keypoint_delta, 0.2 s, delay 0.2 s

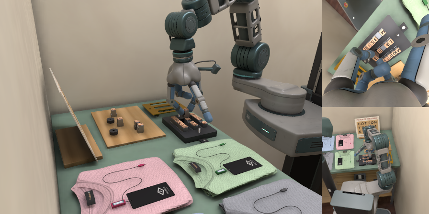R 87 288 707, 11 99 6, -89 13 -43, 13, tips 0 -16 157, 126 0 136, 0 16 157, 23 0 98. Base. Camera 353, 1 37 93, 100 -2 0

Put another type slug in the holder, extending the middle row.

R499515500489502494511499505t500502499i500500500m500496498r500500500 B500500500
